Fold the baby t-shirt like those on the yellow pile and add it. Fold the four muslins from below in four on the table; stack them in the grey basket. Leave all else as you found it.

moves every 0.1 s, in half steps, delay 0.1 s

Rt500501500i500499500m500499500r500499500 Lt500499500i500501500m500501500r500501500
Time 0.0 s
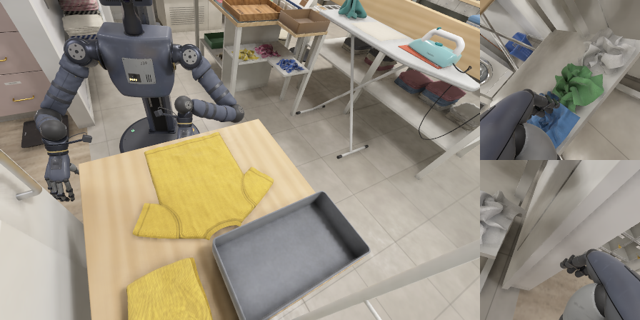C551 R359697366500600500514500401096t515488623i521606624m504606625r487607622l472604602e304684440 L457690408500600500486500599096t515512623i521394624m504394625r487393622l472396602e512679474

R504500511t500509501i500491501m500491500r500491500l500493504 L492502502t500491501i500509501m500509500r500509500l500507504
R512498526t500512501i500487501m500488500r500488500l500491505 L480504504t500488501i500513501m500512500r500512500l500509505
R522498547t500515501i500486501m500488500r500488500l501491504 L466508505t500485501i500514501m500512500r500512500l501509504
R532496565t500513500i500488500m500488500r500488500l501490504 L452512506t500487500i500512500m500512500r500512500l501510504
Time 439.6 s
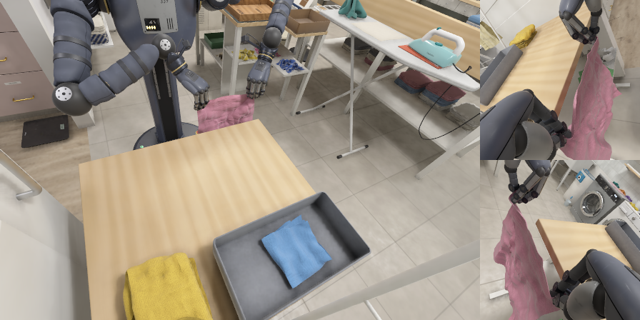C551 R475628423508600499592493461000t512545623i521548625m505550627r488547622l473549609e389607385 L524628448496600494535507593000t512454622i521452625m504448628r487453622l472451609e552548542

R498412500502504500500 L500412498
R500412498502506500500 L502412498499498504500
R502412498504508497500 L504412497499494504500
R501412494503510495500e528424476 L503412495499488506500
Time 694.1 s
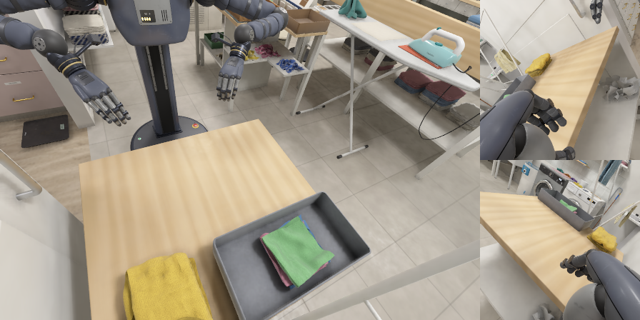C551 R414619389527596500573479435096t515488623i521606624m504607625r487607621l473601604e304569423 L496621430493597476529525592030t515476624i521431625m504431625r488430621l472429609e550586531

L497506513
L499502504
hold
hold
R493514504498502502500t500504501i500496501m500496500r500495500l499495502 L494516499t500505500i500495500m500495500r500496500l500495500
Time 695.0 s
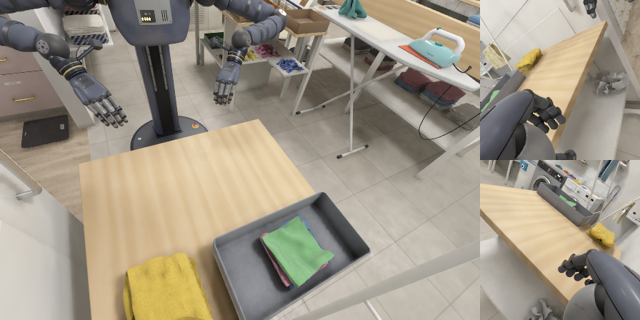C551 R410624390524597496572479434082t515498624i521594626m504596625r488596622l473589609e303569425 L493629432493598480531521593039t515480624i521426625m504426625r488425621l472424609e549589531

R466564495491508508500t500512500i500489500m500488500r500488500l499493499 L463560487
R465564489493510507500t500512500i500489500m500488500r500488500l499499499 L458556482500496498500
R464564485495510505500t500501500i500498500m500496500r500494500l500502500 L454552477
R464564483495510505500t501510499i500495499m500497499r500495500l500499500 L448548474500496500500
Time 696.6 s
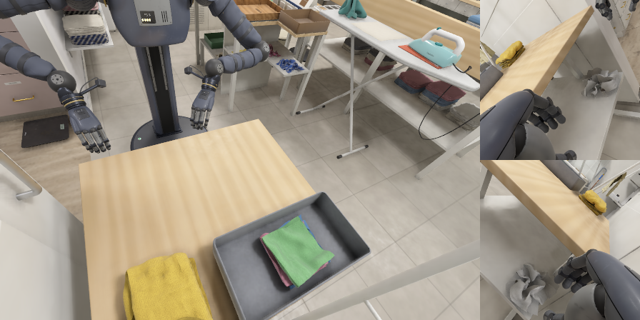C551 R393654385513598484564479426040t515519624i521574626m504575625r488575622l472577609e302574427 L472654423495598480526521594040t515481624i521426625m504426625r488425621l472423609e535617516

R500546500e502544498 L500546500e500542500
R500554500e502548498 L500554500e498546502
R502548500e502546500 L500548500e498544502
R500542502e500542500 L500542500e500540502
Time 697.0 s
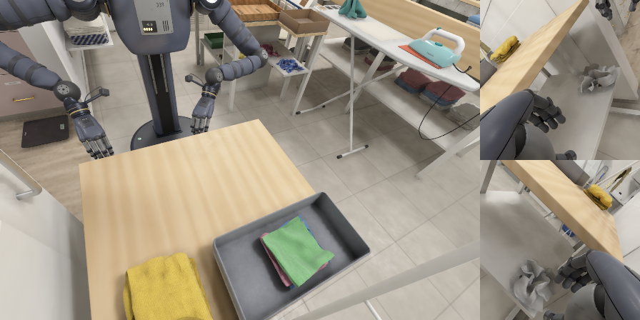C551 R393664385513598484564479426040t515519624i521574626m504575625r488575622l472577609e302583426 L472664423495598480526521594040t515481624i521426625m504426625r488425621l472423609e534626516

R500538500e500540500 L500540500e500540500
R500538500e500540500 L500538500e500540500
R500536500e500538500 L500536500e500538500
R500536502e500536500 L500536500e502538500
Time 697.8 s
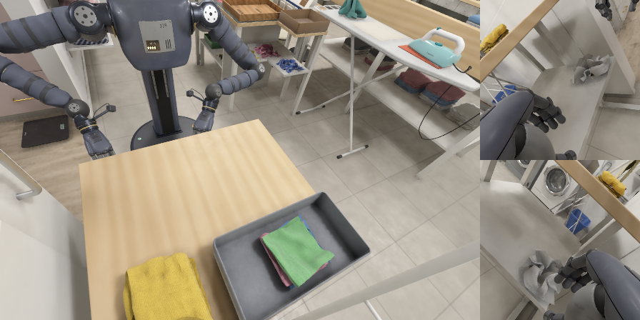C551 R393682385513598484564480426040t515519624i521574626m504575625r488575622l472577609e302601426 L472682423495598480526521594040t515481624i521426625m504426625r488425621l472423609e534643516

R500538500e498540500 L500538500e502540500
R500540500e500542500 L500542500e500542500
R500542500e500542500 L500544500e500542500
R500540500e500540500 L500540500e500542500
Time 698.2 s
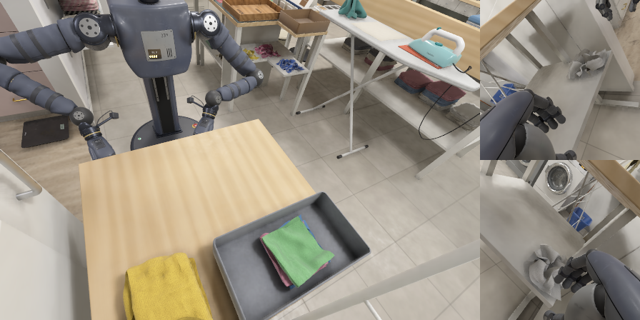C551 R393689385513598484564480426040t515519624i521574626m504575625r488575622l472577609e302610426 L472689423495598480526521594040t515481624i521426625m504426625r488425621l472423609e534652516

R500540500e500540500 L500540500e500542500
R500540500e500540500 L500540500e500542500
R500536500e498538502 L500534500e502540500
R500524500e496532503 L500524500e504532497
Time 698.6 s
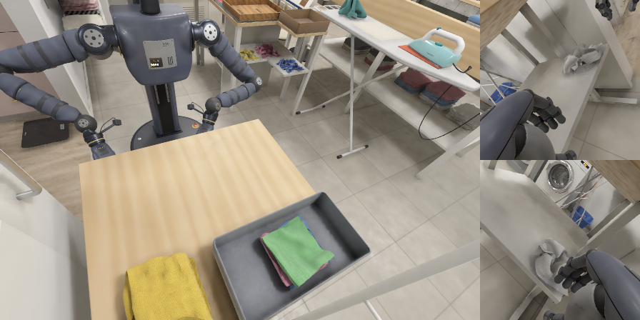C551 R393698385513598484564479426040t515519624i521574626m504575625r488575622l472577609e302619426 L472698423495598480526521594040t515481624i521426625m504426625r488425621l472423609e534661516

R500512502 L500514502e504518497
R500504500 L500504502e502506500
hold
hold
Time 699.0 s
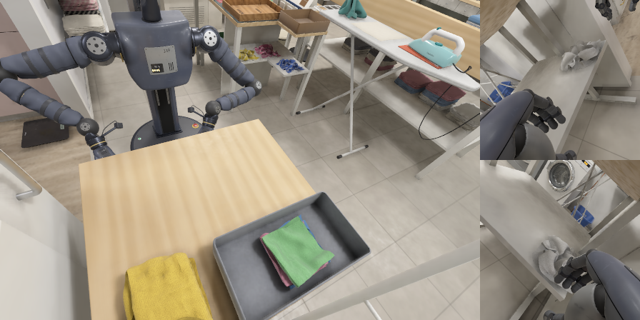C551 R393703385513598484564480426040t515519624i521574626m504575625r488575622l472577609e302623427 L472703424495598480526521594040t515481624i521426625m504426625r488425621l472423609e535666516

hold
R496502501 L488504490
R492502500500498498500 L473504477504502497500
R485504499498496498500 L458506464505502495500
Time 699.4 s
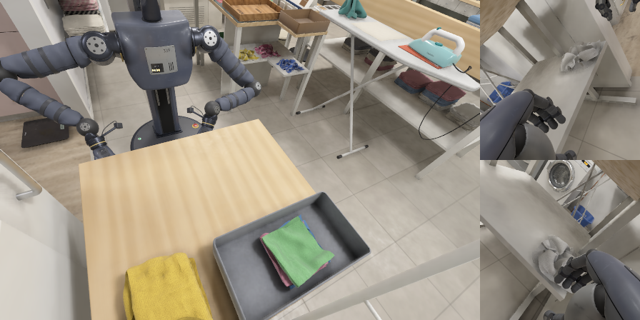C551 R393703385513598484564479426040t515519624i521574626m504575625r488575622l472577609e302623427 L470703422495598480526520594040t515481624i521426625m504426625r488425621l472423609e534666515

R481504498498496498500 L450510455505502495500
R481504498500496498500 L447512452505502495500
R481504496500496498500 L447514450505502495500
R481504496498494498500 L448514447505502495500
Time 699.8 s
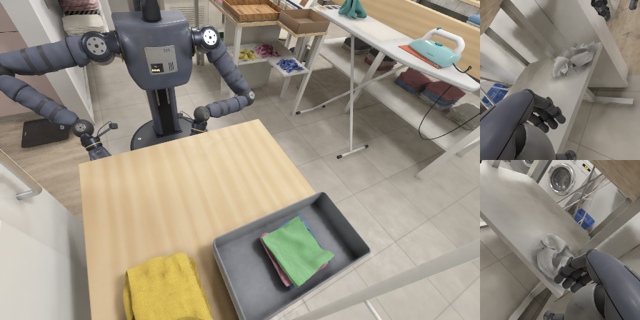C551 R389704384515597484566478428040t515519624i521574626m504575625r488575622l472577609e300620429 L460705413498599485529515595040t515481624i521426625m504426625r488425621l472423609e526672501

R481504496498494498500 L450516447507502494500
R481504496497496496500 L452516447505502493500
R480506494499496496500 L453516448505502495500
R478506494498496498500 L457518448505502495500e451494441
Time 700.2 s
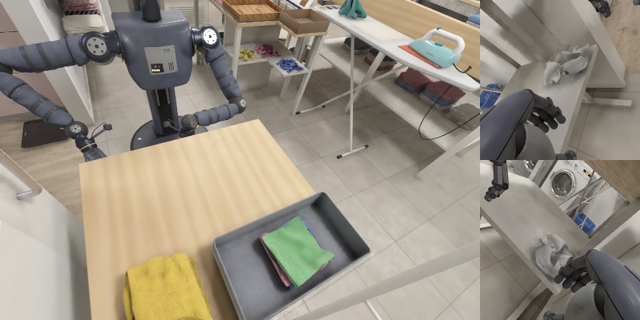C551 R385704383518597482568475431040t515519624i521574626m504575625r488575622l472577609e299618431 L449709401503599489531509595040t515481624i521426625m504426625r488425621l472423609e515675487

R478504494498496498500 L458520445505500495500e449490443
R478504494498496498500 L459522441503500495500
R478506492500496498500 L459524441503500495500
R480506492500496498500 L464526442503500495500
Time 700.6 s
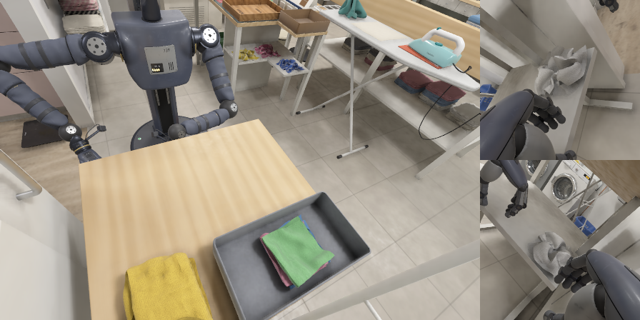C551 R381705382520596482570473434040t515519624i521574626m504575625r488575622l472577609e298615432 L441714389506600493531504595040t515481624i521426625m504426625r488425621l472423609e503673474

R480506492498496500500 L466524444503502495500
R483506495498496500500 L474520454503502495500e460474455
R487504497 L483514467e478470462
L492506483e492482479
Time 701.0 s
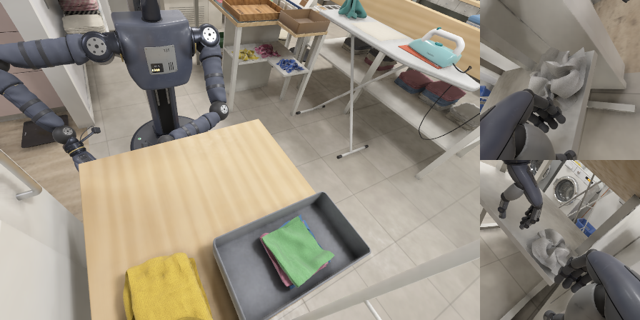C551 R377707380520596482572473436040t515519624i521574626m504575625r488575622l472577609e297614433 L435718379510599496532500595040t515481624i521426625m504426625r488425621l472423609e492669464

L497502496500500500500e499494494
R500500500
hold
hold
L497502495
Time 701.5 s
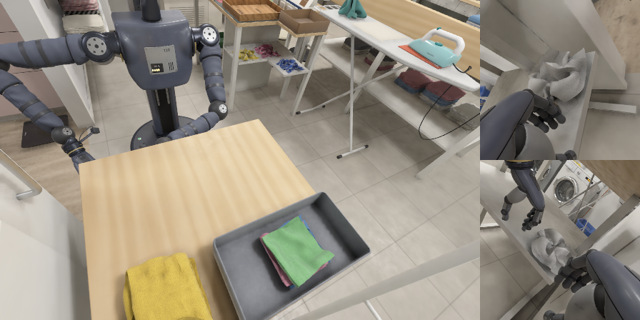C551 R376707380520596482572472436040t515519624i521574626m504575625r488575622l472577609e297614433 L434719377510599497532500595040t515481624i521426625m504426625r488425621l472423609e491667461

L493504487502498498500e490484484
L488506480e484472473
L487508478501500496500e482468471
L488514480503500495500e474474475
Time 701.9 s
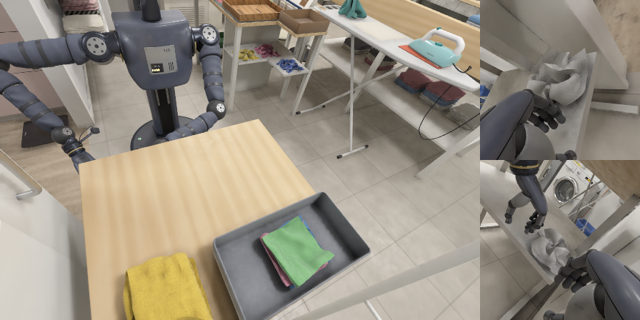C551 R376707380520596481572472436040t515519624i521574626m504575625r488575622l472577609e297614433 L432720374511599498531499595040t515481624i521426625m504426625r488425621l472423609e489664458

L492516481503500495500e471482479
L493518485e475490487
L496520489502500498500
L496520493
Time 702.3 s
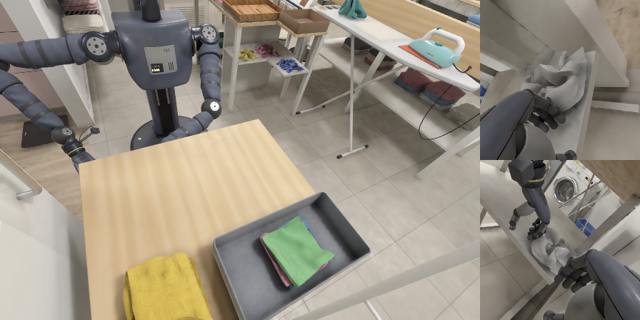C551 R376707380520596481572472436040t515519624i521574626m504575625r488575622l472577609e297614433 L430724370514599500532496595040t515481624i521426625m504426625r488425621l472423609e483659454

L497514496
L500508498
L502508500502500500500
hold
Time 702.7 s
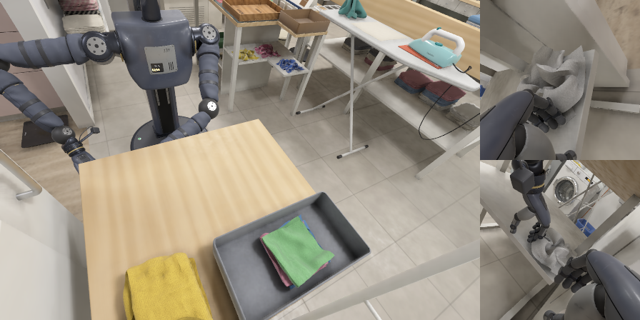C551 R376707380520596481572472436040t515519624i521574626m504575625r488575622l472577609e297614433 L430726369515599500532496595039t515481624i520428625m504426625r488425621l472423609e480659453

Li501497501
L503508504i501496501
R502500500 L510508508500498500500
R504500501 L517508513i501495501
R507500503 L530508518498498500500
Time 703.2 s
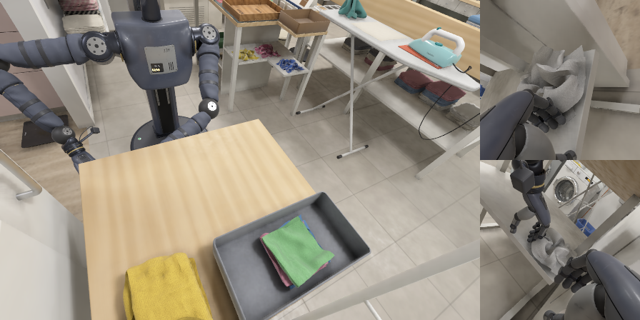C551 R376707380520596481572472436040t515519624i521574626m504575625r488575622l472577609e297614433 L430725370514599499531496595040t515481624i521426625m504426625r488425621l472423609e481659454

R509500502 L539510523
R509500504 L542510526498498500500i500501500
R509500504 L540510526498498500500i500502500e551506520
R507500503 L541510528496498501500i499504500e553502520
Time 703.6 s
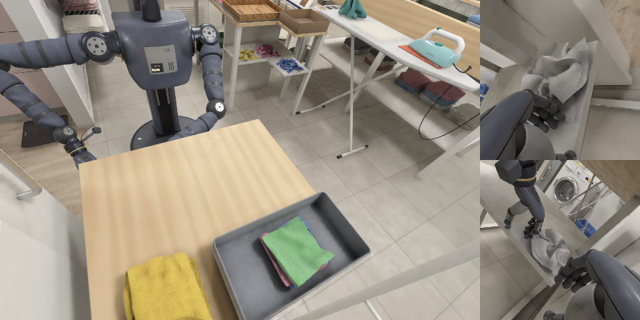C551 R378707381520596481572472436040t515519624i521574626m504575625r488575622l472577609e298615433 L436725373513599496531499595042t515481624i522422626m504426625r488425621l472423609e490662457

R506500501 L541510528496498501500
R506500501 L541508528496498501500i499505500
R506500501 L541508528498498502500
R506502501 L539508529496498503500i500504499
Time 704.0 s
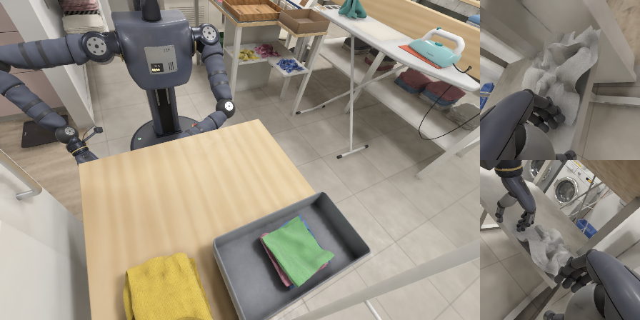C551 R379707381520596481572472436040t515519624i521574626m504575625r488575622l472577609e298615432 L443726378512599492530504595042t515481624i521423626m504426625r488425621l472423609e501663463

R506502499 L539510529496498503500i500504499
R508502498 L539508529496498501500
R508502498 L539508529496498501500
R508502500 L537508529495498503500
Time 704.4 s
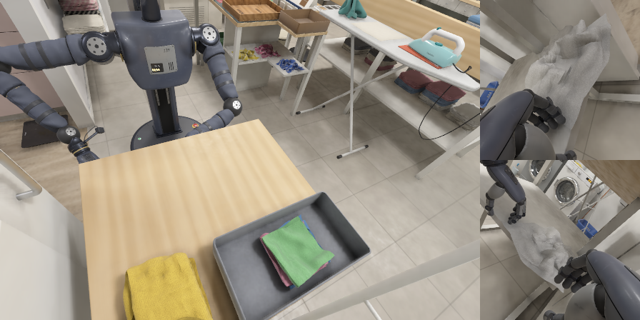C551 R380707381520596481572472436040t515519624i521574626m504575625r488575622l472577609e298616432 L451726384510599488529509595040t515481624i521426625m504426625r488425621l472423609e509666470

R510502500 L537510529493498504500
R512502500 L539510529491498504500
R510502500 L537510529491496504500i501501500
R508502500 L530508525493496504500e526506538
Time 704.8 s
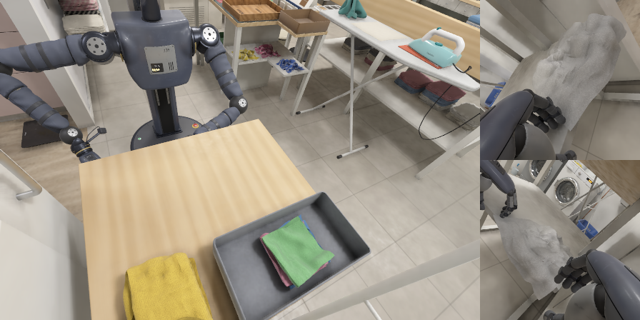C551 R383708381521596482572472436040t515519624i521574626m504575625r488575622l472577609e299618431 L458727389507598481527516595040t515481624i521426625m504426625r488425621l472423609e516668479

R506502499 L520508518496498503500
R504502499 L512508510
Li499503501
L505506505
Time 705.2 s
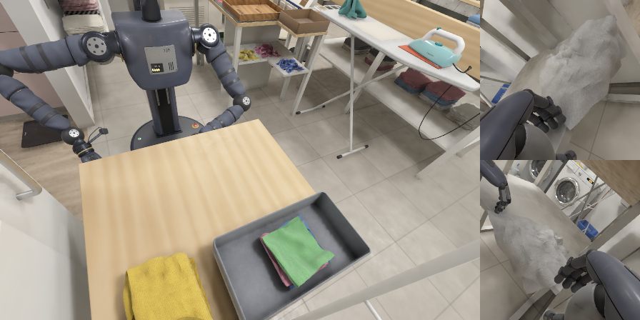C551 R384708381520596481572472436040t515519624i521574626m504575625r488575622l472577609e299619430 L462727392504597477525521594041t515481624i522425625m504426625r488425621l472423609e520669484

Li499503500
hold
hold
hold
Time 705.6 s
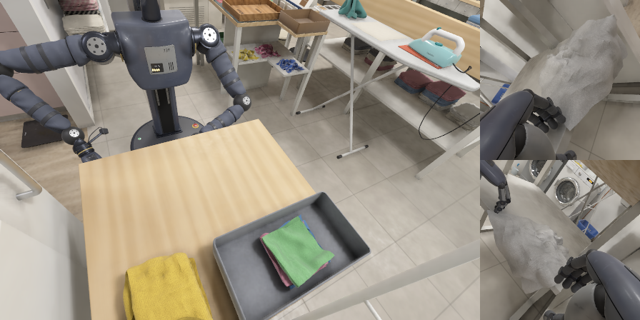C551 R384708381520596481572472436040t515519624i521574626m504575625r488575622l472577609e299619430 L462727393504597477526521594041t515481624i521425626m504426625r488425621l472423609e520669485

Li500504499
hold
hold
Li500503500
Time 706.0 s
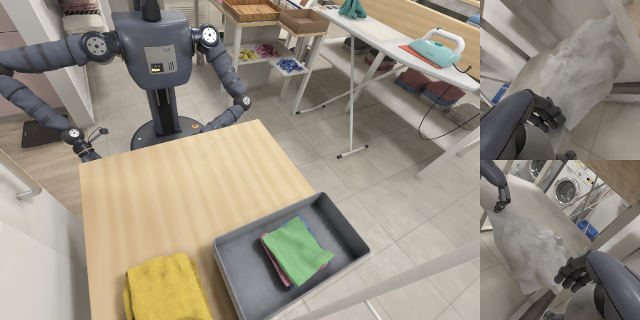C551 R384708381520596481572472436040t515519624i521574626m504575625r488575622l472577609e299619430 L462727393505597477525521594040t515481624i521426625m504426625r488425621l472423609e520669485

hold
R505502493502500502500
R511506485505500505500
R520508479508502509500
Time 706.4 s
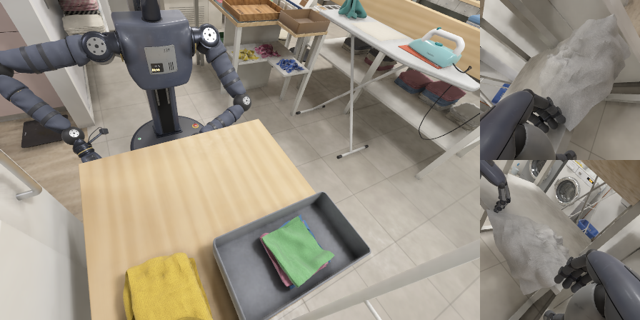C551 R384708381520596482572473436040t515519624i521574626m504575625r488575622l472577609e299619430 L462727393505597477525521594040t515481624i521426625m504426625r488425621l472423609e520669485

R525512474511502512500
R528514470513502514500
R530516465515502515500
R532518465516502517500
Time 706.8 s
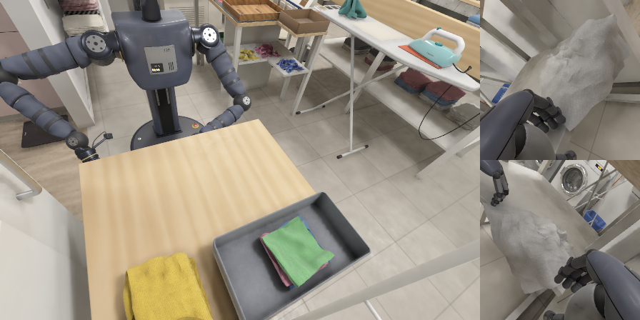C551 R389711376512599489572484433040t515519624i521574626m504575625r488575622l472577609e304624424 L462727393505597477525521594040t515481624i521426625m504426625r488425621l472423609e520669485

R531520463516502517500e546514448
R527522462516504517500
R526520460513504516500 Li500502500
R524520467513504514500
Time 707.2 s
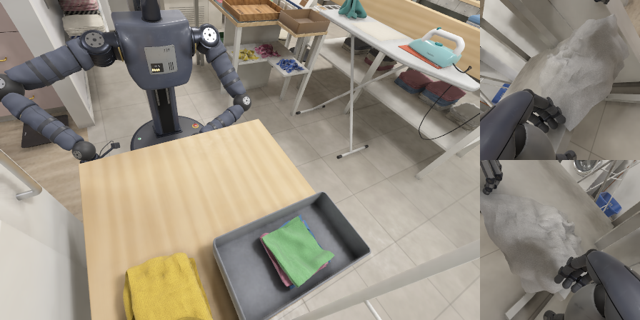C551 R394714369501600499572499431040t515519624i521574626m504575625r488575622l472577609e313628414 L462727393505597477525521594040t515481624i521426625m504426625r488425621l472423609e520669485

R519516472510504510500
R512512481506504507500
hold
hold
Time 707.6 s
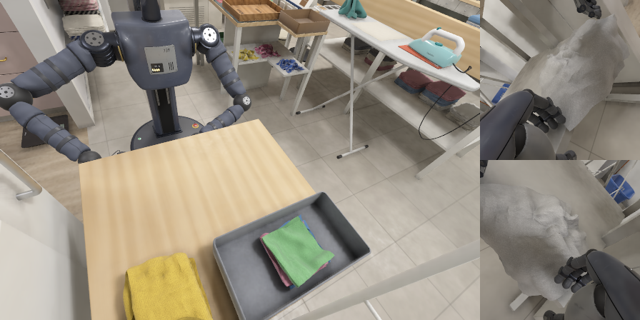C551 R398719362492599508570512429040t515519624i521574626m504575625r488575622l472577609e322630407 L462727393505597477525521594040t515481624i521426625m504426625r488425621l472423609e520669485

R500500500500500500500
hold
hold
hold
Re495512507
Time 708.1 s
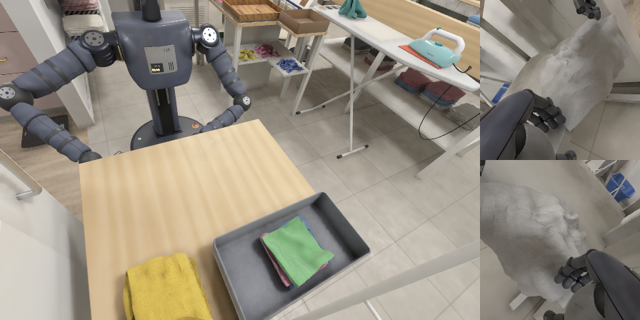C551 R399719362492599508569512429040t515519624i521574626m504575625r488575622l472577609e322630407 L462727393505597477525521594040t515481624i521426625m504426625r488425621l472423609e520669485

Re493526514
Re491530516
Re493530516
Re493532518
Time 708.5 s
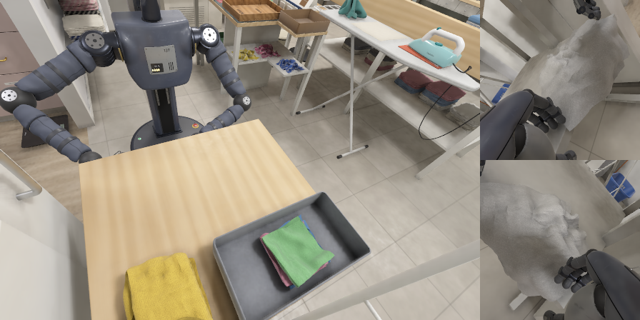C551 R399719362492599509569512429040t515519624i521574626m504575625r488575622l472577609e321635409 L462727393505597477525521594040t515481624i521426625m504426625r488425621l472423609e520669485

Re495532517
Re496532519
Re498534519
Re500534518
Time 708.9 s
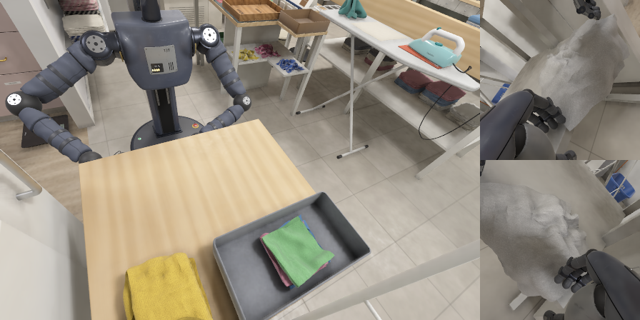C551 R399719362492599509569512429040t515519624i521574626m504575625r488575622l472577609e320641413 L462727393505597477525521594040t515481624i521426625m504426625r488425621l472423609e520669485

Re500536520
Re502538522
Re504534520
Li500501499
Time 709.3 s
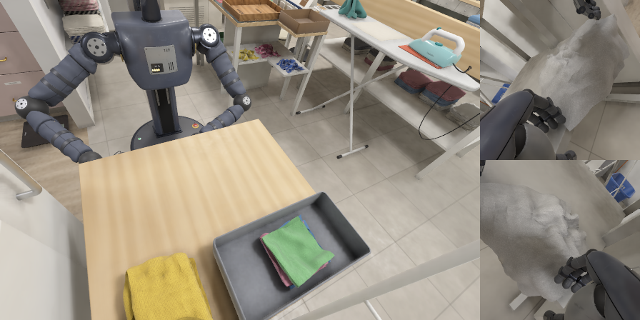C551 R399719362492599509569512429040t515519624i521574626m504575625r488575622l472577609e320649417 L462727393505597477525521594040t515481624i521426625m504426625r488425621l472423609e520669485

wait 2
R500500500 Li500502500
hold
R500504500
R502512498 Li500502501
R502520498502500500500
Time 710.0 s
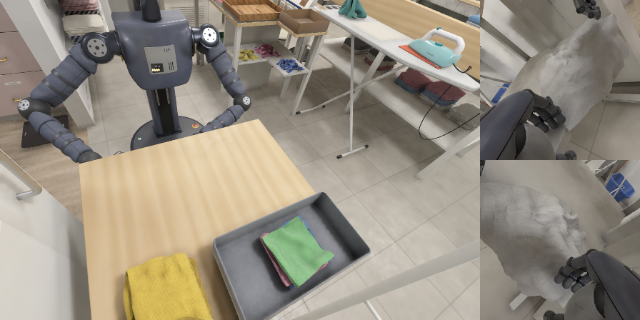C551 R399719362492599508569512429040t515519624i521574626m504575625r488575622l472577609e320651418 L462727393505597477525521594040t515481624i521425625m504426625r488425621l472423609e520669485

R502524498502500502500
R502524498 Li500502500
R503522495
R503518495
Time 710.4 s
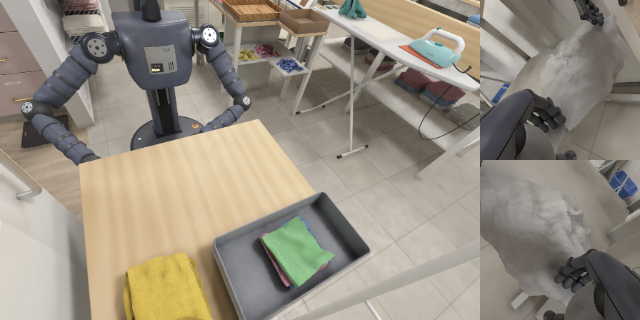C551 R399723362491599510569513429040t515519624i521574626m504575625r488575622l472577609e322654418 L462727393505597477525521594040t515481624i521426626m504426625r488425621l472423609e520669485

R504510491500498500500
R507506484500496500500
R512506477500496500500
R515504472500494500500i500503500
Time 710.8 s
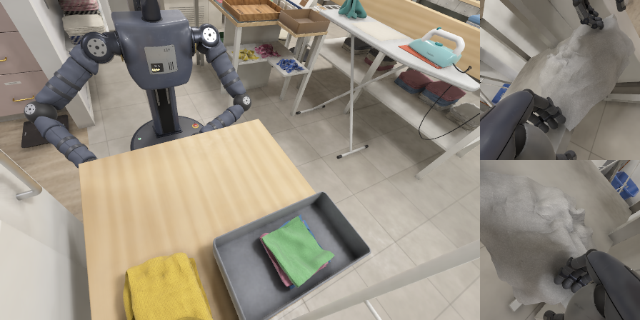C551 R400725360491599509570513430039t515519624i521572625m504574625r488575622l472577609e324655417 L462727393505597477525521594040t515481624i521426626m504426625r488425621l472423609e520669485

R516504470500494500500m500501501
R517504472500494500500i500504501
R517504472500492500500i500504501
R517504474498490500500i500504501m500502501
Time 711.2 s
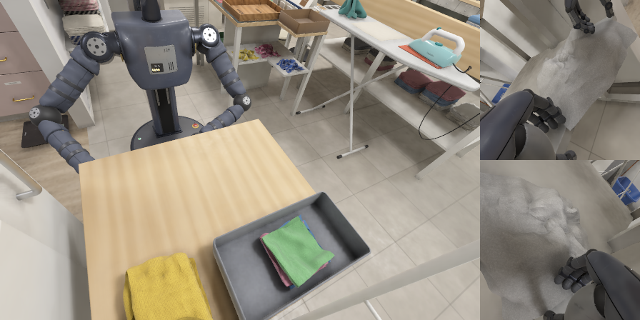C551 R403725354491599509573512433039t515519624i521573625m504573625r488575622l472577609e329656414 L462727393505597477525521594040t515481624i521426626m504426625r488425621l472423609e520669485

R519506474498490498500m500502501
R521506473500492498500 Li500502499
R521506473500492500500i500504500m500502501
R518506478500492500500
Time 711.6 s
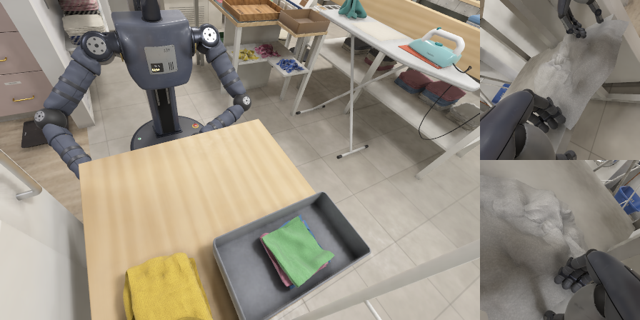C551 R407725348492599507578510438039t515519624i521574625m504574625r488575622l472577609e335658412 L462727393505597477525521594040t515481624i521426625m504426625r488425621l472423609e520669485

R515506483500492500500m500503501
R510506490
R505506495 Li500502500
Ri500502501
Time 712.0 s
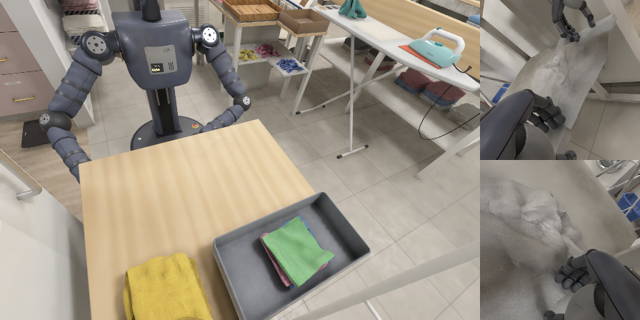C551 R411725344492600506581510442040t515519624i521575625m504573625r488575622l472577609e340658409 L462727393505597477525521594040t515481624i521425625m504426625r488425621l472423609e520669485

Rm500504501
hold
Li500503501
Ri500502500
R498504500 L502504502
R498496502i500501500 L502500500504500501500
R496488503 L502496498507498503500
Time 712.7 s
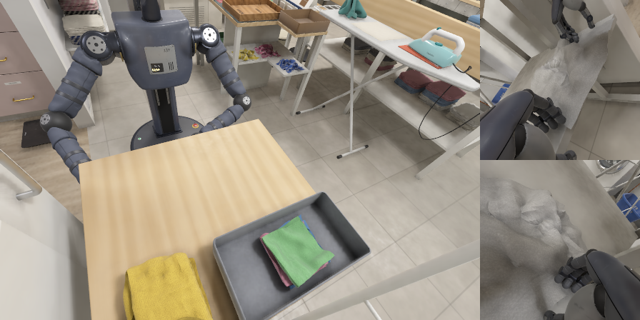C551 R411725344492600506581510442041t515519624i521576626m504575626r488575622l472577609e340658409 L462727393505597477525521594040t515481624i521426626m504426625r488425621l472423609e520669485

R493482507500498500500i500499500m499500500 L501492496509498502500i500502499
R486480513498494498500i500498500m500498499 L500488492509500504500i500501499
R478488523497494496500 L500490488509500504500i500499500
R475494528497492495500 L501494487509500502500i500498500
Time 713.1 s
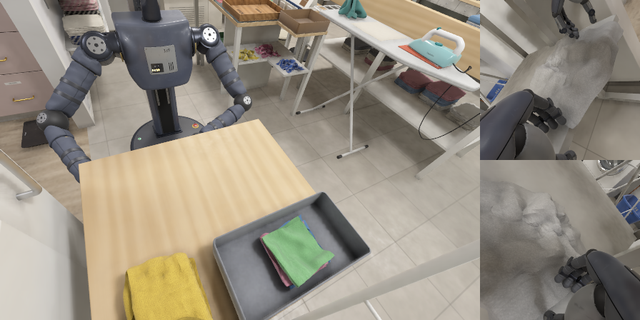C551 R410723345492600506581510443042t515519624i521576626m504577626r488575622l472577609e337657410 L462726392503598482524517596039t515481624i521428625m504426625r488425621l472423609e521666482

R473496530497492495500m500499500 L501496487508500500500i500498500
R472498530499492494500 L500498488509500502500
R472504530499494496500 L500500488507500503500
R473512528497494496500 L501502487505500503500
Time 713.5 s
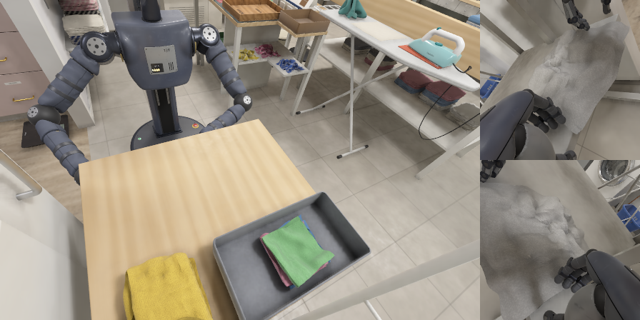C551 R404721352496600502585505448040t515519624i521574626m504575625r488575622l472577609e328655414 L462725390501599489524510597040t515481624i521426625m504426625r488425621l472423609e520664478

R478518523497494496500 L502504491505500503500
R485520515499494496500 L501508496505500503500
R493520507 L500510498
R497518505500498498500 L500510500
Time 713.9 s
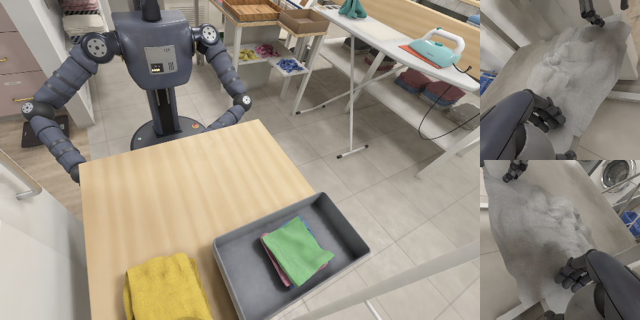C551 R399724356499600501588502452040t515519624i521574626m504575625r488575622l472577609e322654418 L463726388498600493524507597040t515481624i521426625m504426625r488425621l472423609e520662476

R499512504496498493500 L499508504496500501500
R493510507493498487500 L498510511490500502500
R492512512490498482500 L497512515484500503500i500499500
R491514516489496476500 L495512517483500506500
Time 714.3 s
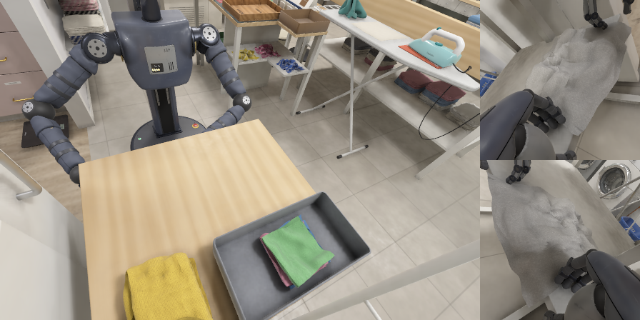C551 R399726357504600498588495453040t515519624i521574626m504575625r488575622l472577609e321654420 L462727388497599489524511596040t515481624i521426625m504426625r488425621l472423609e520664478

R489514517488496474500 L495514517479500506500
R488514513487496474500i501499499 L495514515476498505500
R491514508486496472500 L495514513475500505500
R495514505486496472500 L498514511473500508500m501502500
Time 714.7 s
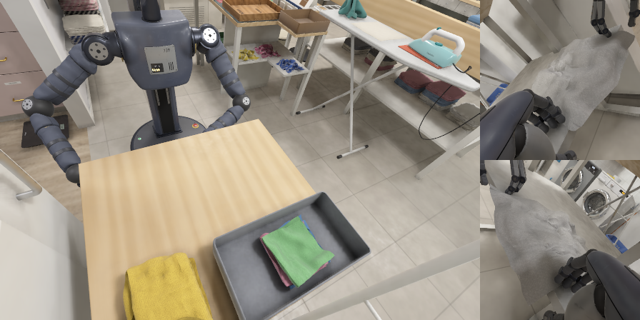C551 R397728360523597489586474457041t515519624i521575625m504575625r488575622l472577609e316657427 L461728390494596473522528593041t515481624i521425625m504424625r488425621l472423609e519672488

R495512503486498472500 L499512506473500508500
R496512503486500472500i499500501m500498500 L499512504471500508500i500501500
R496510503486500472500 L499510504469500508500
R498508502486500472500 L499508504469500508500m500502500
